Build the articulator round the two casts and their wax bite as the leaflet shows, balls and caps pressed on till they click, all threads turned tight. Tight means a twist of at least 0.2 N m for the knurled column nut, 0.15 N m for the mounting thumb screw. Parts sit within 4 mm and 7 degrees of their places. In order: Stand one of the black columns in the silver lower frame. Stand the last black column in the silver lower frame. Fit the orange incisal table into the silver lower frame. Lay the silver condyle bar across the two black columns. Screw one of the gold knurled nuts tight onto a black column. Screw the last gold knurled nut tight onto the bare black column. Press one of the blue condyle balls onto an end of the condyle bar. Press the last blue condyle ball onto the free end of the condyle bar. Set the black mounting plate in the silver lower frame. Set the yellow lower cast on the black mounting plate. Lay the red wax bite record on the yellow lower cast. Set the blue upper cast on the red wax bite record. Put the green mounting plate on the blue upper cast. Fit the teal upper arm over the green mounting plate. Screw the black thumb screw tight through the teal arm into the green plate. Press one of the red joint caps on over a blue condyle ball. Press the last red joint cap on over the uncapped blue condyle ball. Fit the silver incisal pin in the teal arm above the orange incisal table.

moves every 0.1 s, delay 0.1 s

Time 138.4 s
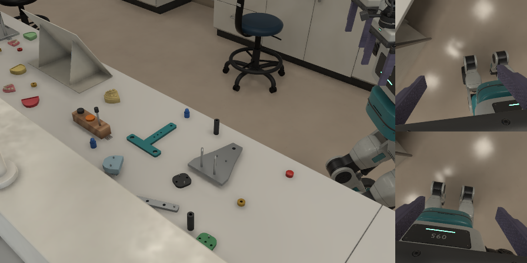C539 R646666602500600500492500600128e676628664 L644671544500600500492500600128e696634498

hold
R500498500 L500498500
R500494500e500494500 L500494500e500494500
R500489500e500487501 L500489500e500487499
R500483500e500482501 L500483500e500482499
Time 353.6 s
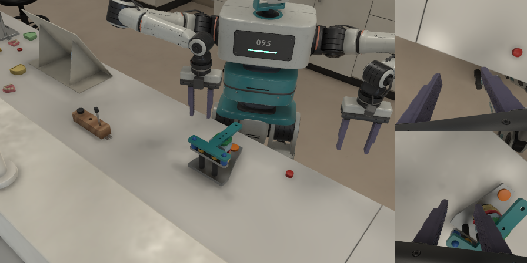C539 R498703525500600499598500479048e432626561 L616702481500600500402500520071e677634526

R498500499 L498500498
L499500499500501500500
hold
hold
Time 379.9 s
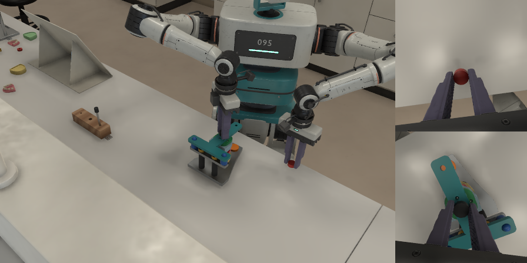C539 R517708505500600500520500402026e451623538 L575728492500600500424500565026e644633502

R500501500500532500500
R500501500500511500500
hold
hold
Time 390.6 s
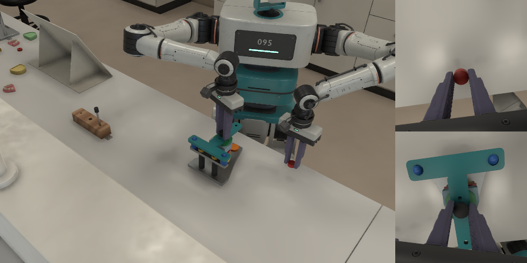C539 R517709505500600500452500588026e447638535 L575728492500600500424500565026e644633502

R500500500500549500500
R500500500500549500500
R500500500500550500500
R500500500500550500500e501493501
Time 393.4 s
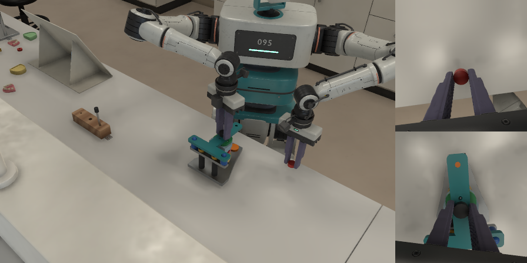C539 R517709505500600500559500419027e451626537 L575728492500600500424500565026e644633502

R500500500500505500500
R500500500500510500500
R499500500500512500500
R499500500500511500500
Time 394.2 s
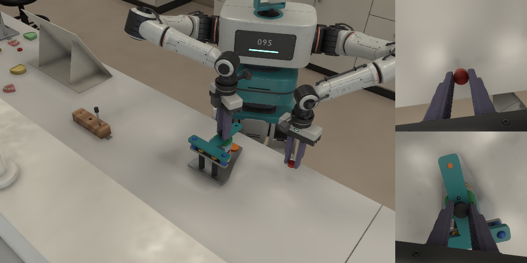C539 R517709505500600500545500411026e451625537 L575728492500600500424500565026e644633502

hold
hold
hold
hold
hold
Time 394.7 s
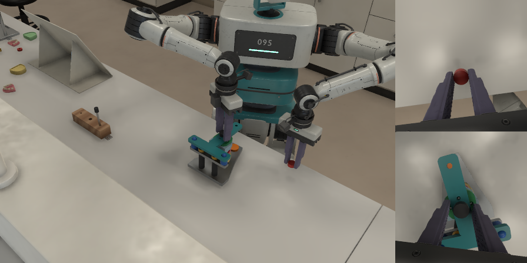C539 R517709505500600500545500411040e451625537 L575728492500600500424500565026e644633502

R500498500
R498484500500499500500
R493472500500495500507
R476479499501482499500
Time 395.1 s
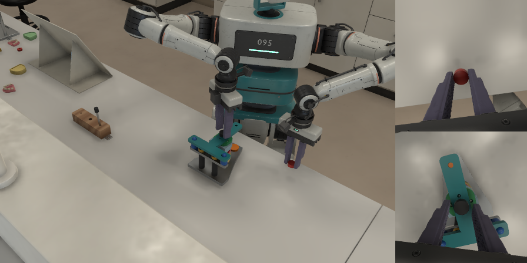C539 R516704505500600500546500411040e450624538 L575728492500600500424500565026e644633502

R458493498502468498500
R449502497502461498500e469516526
R448505497502460499500
R448505497502460500500
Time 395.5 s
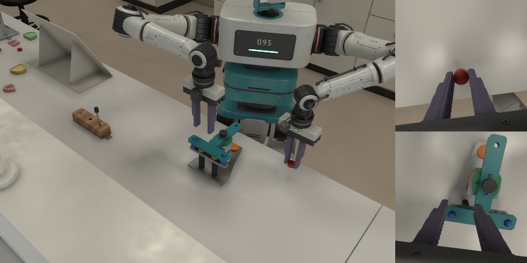C539 R498701504502600503582499443047e439627548 L575728492500600500424500565026e644633502

R448506498502459500500
R447506497502459500500
R448507497502459500500
R448508497502459501500
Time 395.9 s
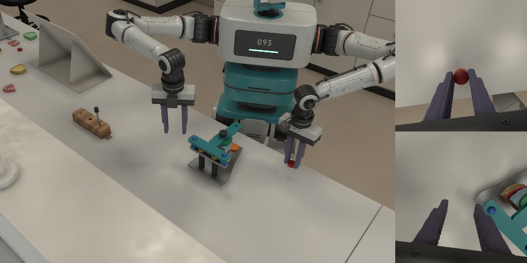C539 R474703503500600507600499501047e430635558 L575728492500600500424500565026e644633502

R448509497502460502500e492507514
R447510497502460502500e493505514
R448511496502460502500e494507512
R448513496502460502500e494508512
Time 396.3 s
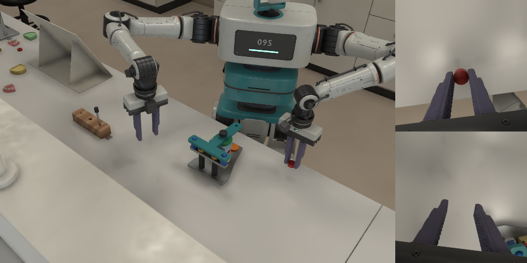C539 R451708502494599509581500558047e426639565 L575728492500600500424500565026e644633502

R448514496501460502500e494509512
R449515496501461503500e495507512
R449516496500461503500
R450516495500461503500
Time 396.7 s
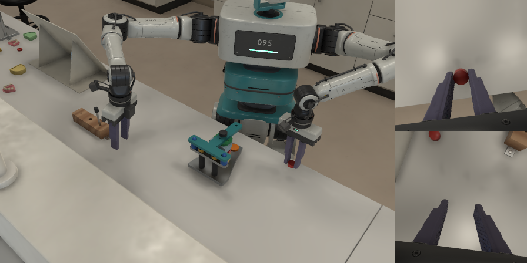C539 R428714500487599505534500594047e423643570 L575729492500600500424500565026e644633502

R450517495500461503500
R451517494500461503500
R451517494499462503500
R451517494498462503500
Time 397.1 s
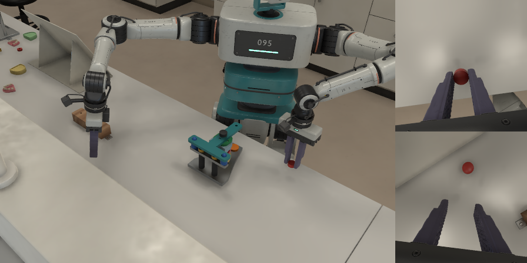C539 R408721498484599497483500599047e422647575 L575728492500600500424500565026e644633502

R454518495498464503500
R469522496499474502500
R485524497499487501500
R496515498499495501500
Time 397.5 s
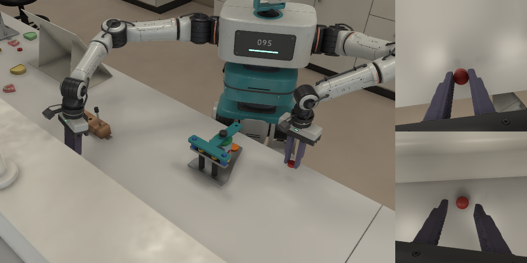C539 R389731496485598487436500577047e421651576 L575728492500600500424500565026e644633502

R500504499
hold
hold
R500507500
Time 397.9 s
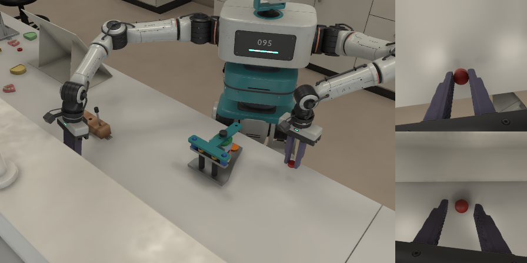C539 R388733496484598486434500575047e421652576 L575728492500600500424500565026e644633502

R500514500e502500496
R500515500501500500500
R499511500
R500507501
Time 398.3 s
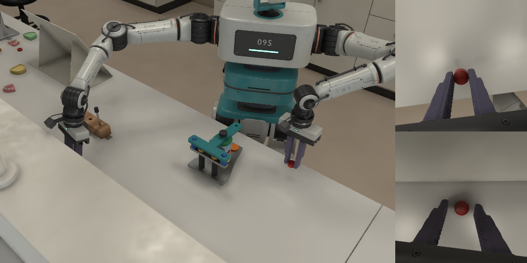C539 R388739496484598487434500575047e422652574 L575728492500600500424500565026e644633502

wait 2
R500500500500500500460
R500500500500500500460
R500500500500500500460
hold
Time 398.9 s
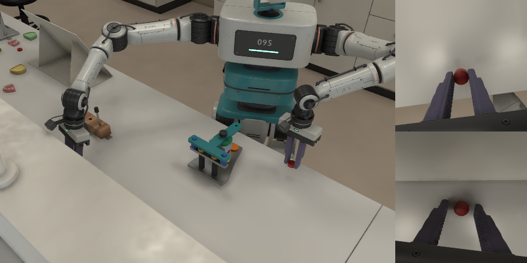C539 R388740496484598487434500575047e422653574 L575728492500600500424500565026e644633502

hold
R500500500500500500470
hold
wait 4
R503485500500499500500
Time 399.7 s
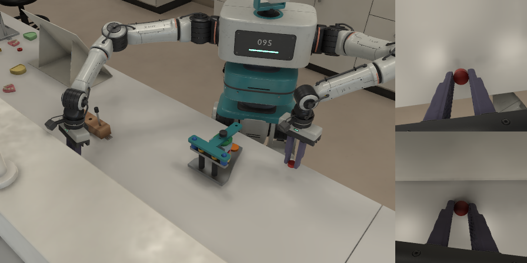C539 R388740496484598487434500575026e422653574 L575728492500600500424500565026e644633502

R509470500500497500500
R524470501500491500500
R540478502500486500500
R548482502500483500500
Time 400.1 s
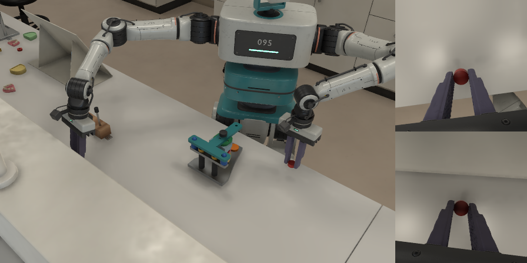C539 R396729496485598485427500569026e421650578 L575728492500600500424500565026e644633502

R550483502500482499500
R550484502501482499500
R550485501501482499500
R550485502501482499500
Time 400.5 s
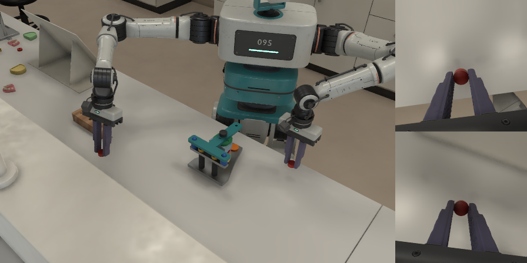C539 R418722497489598481411499546026e420649584 L575728492500600500424500565026e644633502

R550484502500482499500e501492499
R550485502500482499500e501492496
R551485502500482499500
R551485502501482499500
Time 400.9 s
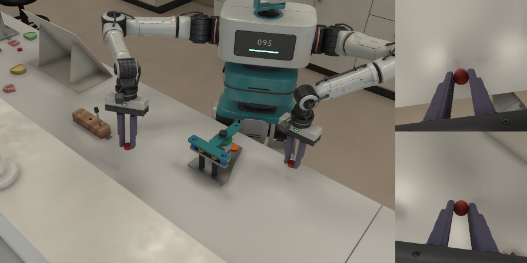C539 R440715498495598479402500520026e420647584 L575728492500600500424500565026e644633502

R550484502501482500500
R550484502500482500500
R550485503500482499500
R550485503500482499500e507487479
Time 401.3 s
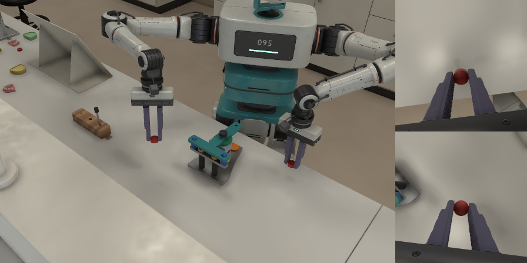C539 R463708499501598479400499493026e421644578 L575728492500600500424500565026e644633502

R550484502500482499500e509484477
R550484502500482499500
R548487503500483499500
R535499502500487499500
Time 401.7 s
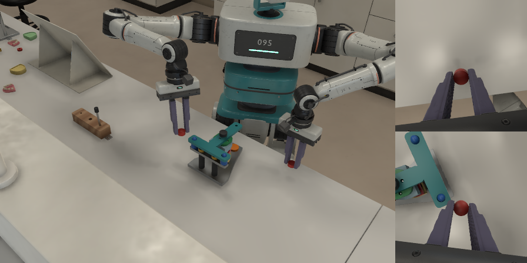C539 R485701500507598480406499465026e425638567 L575728492500600500424500565026e644633502

R520512501500492499500
R509513500
R502508500
R500503500500500500500
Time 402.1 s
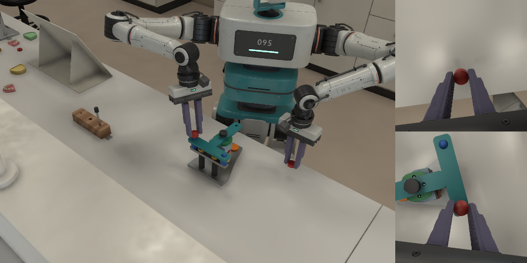C539 R493704501510598481410500456026e428638561 L575728492500600500424500565026e644633502

hold
hold
R499502501
R499503501
R499504501
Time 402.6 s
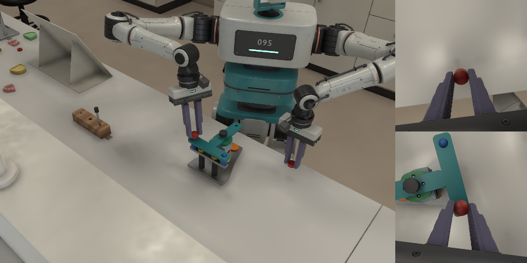C539 R493705501509598481410500456026e428638561 L575728492500600500424500565026e644633502

R500505500
R500505500
R500505500500500501500
R500505500
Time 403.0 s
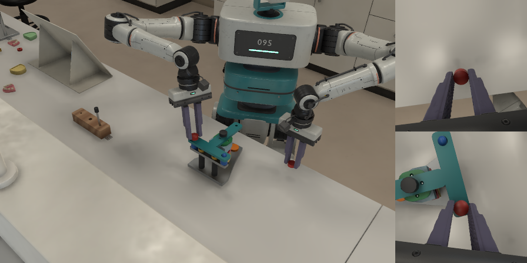C539 R493707501509598481410500456026e428639561 L575728492500600500424500565026e644633502

R500505500
R500507500
R500509500
R500511500
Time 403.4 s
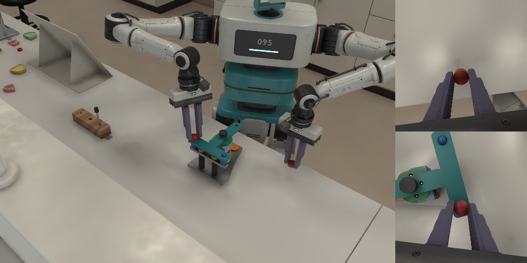C539 R493708501509598480410499456026e428639560 L575728492500600500424500565026e644633502

R500513500
hold
hold
R500510500
R500507500 L497499498
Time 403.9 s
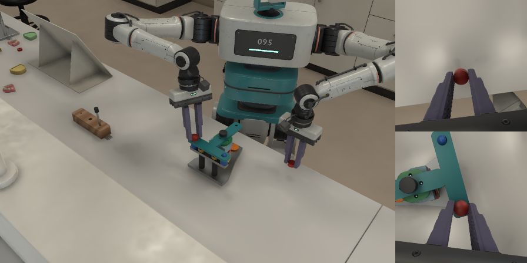C539 R493708501509598480410499456026e428639561 L575728492500600500424500565026e644633502

R500505500 L486493496
R500503500502500500514 L474486494
L464481493
L459479492
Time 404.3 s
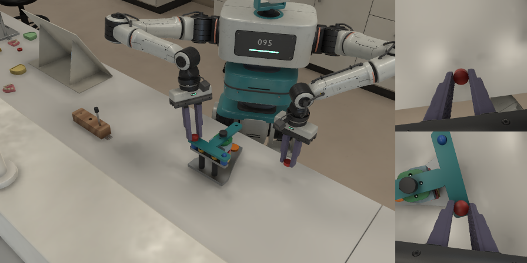C539 R493708501508598481410499456026e428639560 L569725491500600500424500565026e639632500

L456478492e461490495
R500502500 L456478491e460490497
L456477491
R500497501 L457478492
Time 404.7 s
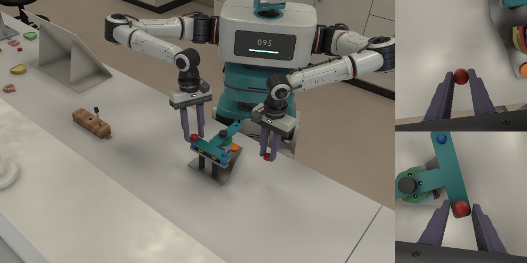C539 R493709501508598482410499456040e428639560 L550715487501600500424500565026e622628498

R499485501 L457479492
R495472504500502500497e499489508 L456478492
R483473515501508500500e494489521 L456478492
R471479526502514500500e488498533 L459480492
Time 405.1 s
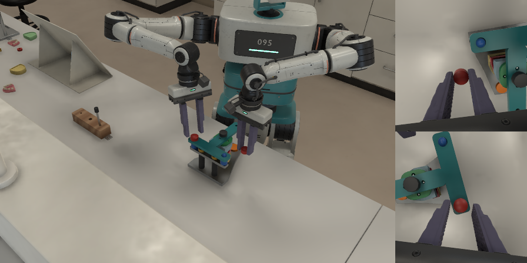C539 R492702502508598481410499457040e428637562 L531705484501600501424500565026e603628499

R464486533503517500500 L469494495
R462490534504518501500 L481509496
R462491534504518501500 L493512497
R462492534504518501500 L499508498
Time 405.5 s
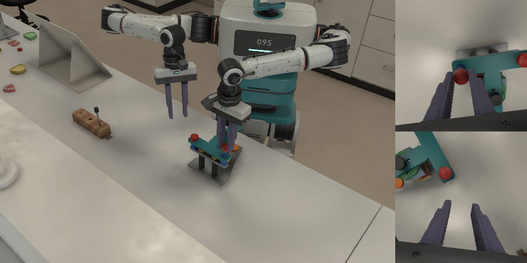C539 R477695515504599483402500480037e422639579 L517702481501600501424500565026e589630502

R460494533504519501500
R457496530503519501500 L500501500
R455499527504519500500
R454501524504520500500
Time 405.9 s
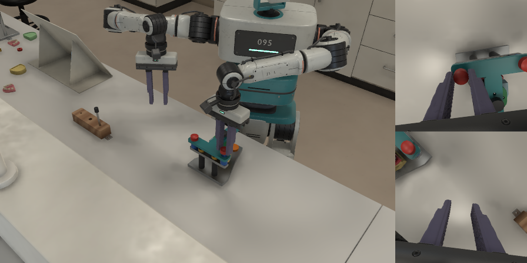C539 R460692529499599487400500508037e419648597 L516705481500600500424500565026e589631501

R452504521504520500500
R451507518504519500500
R451509514503519500500e505514518
R451510511503518500500e504513511
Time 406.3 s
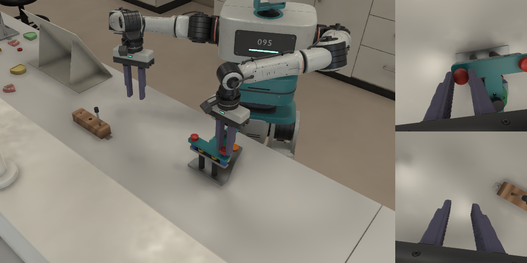C539 R439693539498600493407501537037e421655610 L516705481500600500424500565026e589631501

R450512509503518499500e502506508
R450513508503518499500e502502506 Le500496502
R451513509503518500500
R454513507502517500500
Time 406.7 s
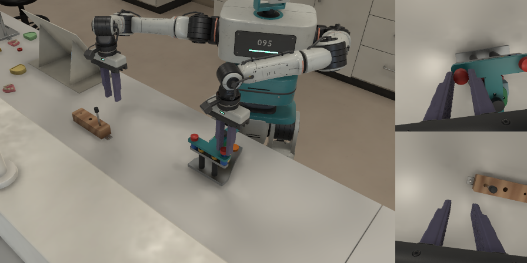C539 R417698544500600498421501562037e422659615 L517705481500600500424500565026e588630502

R467520505501512500500
R482523502501506501500
R493515501
hold
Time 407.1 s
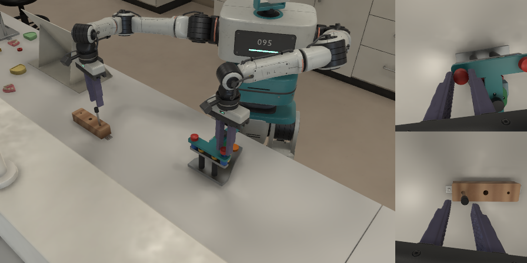C539 R403706546501600500434500575037e423659616 L516705481500600500424500565026e588630502

hold
hold
L500502500
L500503500
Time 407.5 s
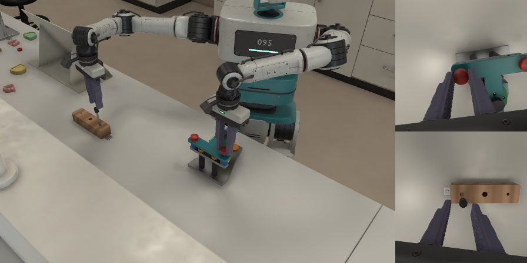C539 R403707546500600500434500575037e423659616 L516705481500600500424500565026e588630502

L500504500
L500505500
L500506500
L500506499
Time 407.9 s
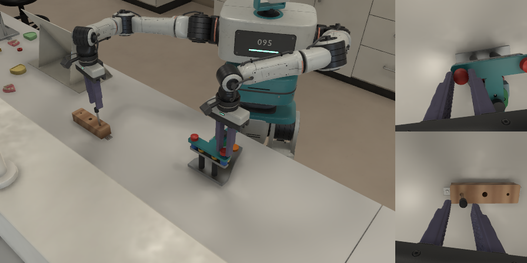C539 R403707546500600500434500575037e423659616 L516706481500600500424500565026e588631502

L500505499
L500505500
L500507500
L500509500500500500500
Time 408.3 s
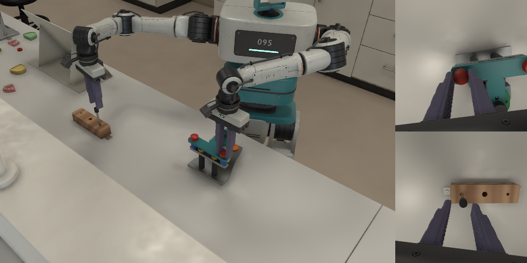C539 R403707546500600500434500575037e423659616 L516708481500600500424500565026e588632501

R499501499 L500511500
L500513500
L500513500
hold
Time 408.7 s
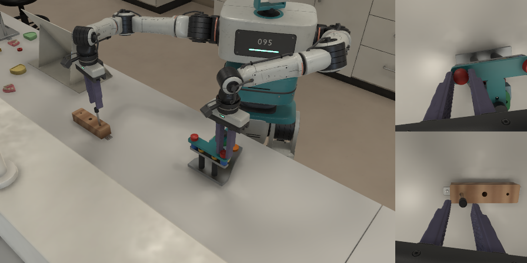C539 R403707546500600500434500575037e423659616 L516708481500600499424500565026e588632501

hold
R498509499 L500509500
R496516499500501500500 L500506500
R496518499 L500504500
R499515499 L500502500
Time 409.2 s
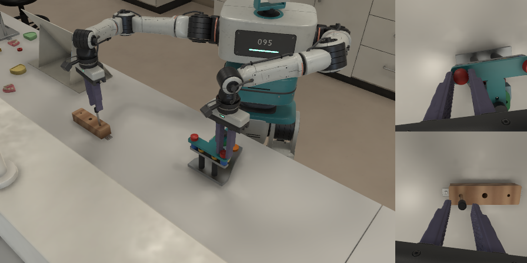C539 R402711546500600500434500576037e423659617 L516708481500600499424500565026e588632501

R500509500 L500501500
hold
hold
R500500500500500500464 L500501500500500500514
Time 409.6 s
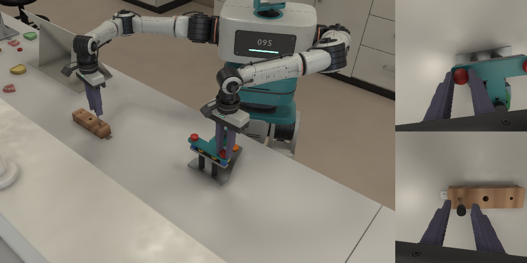C539 R402715546500600500435500576037e423659617 L516708481500600500424500565026e588632501

hold
hold
hold
hold
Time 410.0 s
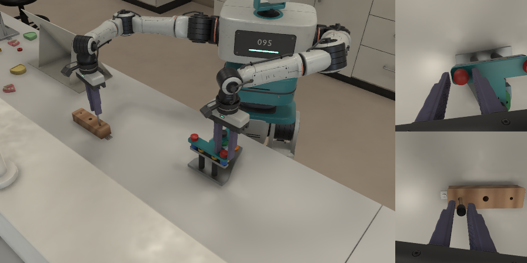C539 R402715546500600500435500576015e423659617 L516708481500600500424500565040e588632501

hold
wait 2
R500484500 L502485500
R501467499e498500493 L508472499
R504457499500498500500e497499490 L526477497
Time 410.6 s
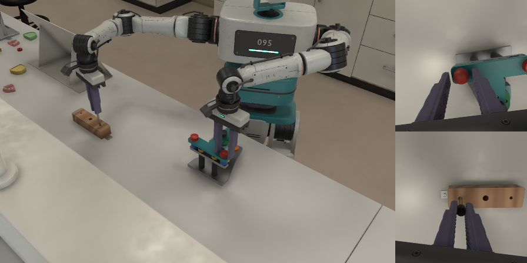C539 R402713546500600500435500576015e423659617 L517706481500600500424500565040e589631501

R510456498500496500500 L543491495
R527466494501491500500 L550499493e548492493
R542479491501486500500 L551502493e548495496
R548486490500483499500 L551503494e547497499
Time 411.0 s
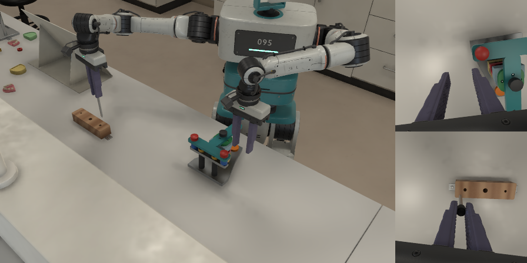C539 R408695545500600500429500571015e422657613 L533700479500600499424500565040e605625499

R549488490500482499500 L551503494e547498502
R550488490500482499500 L551502494e546500504
R551489489500483499500 L551503494e544502506
R551489489500483499500 L551503494e543504509
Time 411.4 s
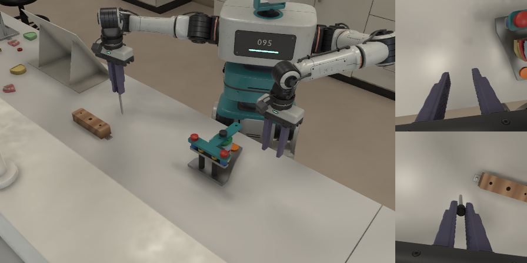C539 R429689541499600500413499549015e421654608 L556701476499600499424500565040e627625500

R550489489500482499500 L550503494e541504512
R550490489500482499500 L542502495
R551491489500482499500 L532501496
R551492489500482499500 L517501498
